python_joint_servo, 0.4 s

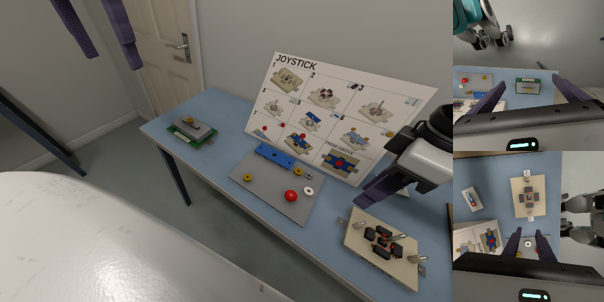R joints 112 42 -102 110 107 -88 2, 413 -167 126, -1 -1 -100, -90 43 0, 38. L joints 2 135 13 92 136 -99 11, 355 415 329, 0 0 -100, 0 100 0, 128. Torso joints 328. Base. Camera 140 36 444, 59 30 -75, 45 -89 0
right.servo_j([1.960, 0.725, -1.773, 1.923, 1.865, -1.543, 0.033])
right.gripper.move(0.038)
left.servo_j([0.027, 2.358, 0.230, 1.606, 2.379, -1.733, 0.192])
left.gripper.move(0.128)
torso.move(0.328)
base.move(0.000, 0.000, 0.000)

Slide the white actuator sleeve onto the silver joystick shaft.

right.servo_j([1.886, 0.477, -1.755, 1.750, 1.838, -1.490, -0.090])
left.servo_j([0.026, 2.358, 0.231, 1.606, 2.381, -1.733, 0.193])
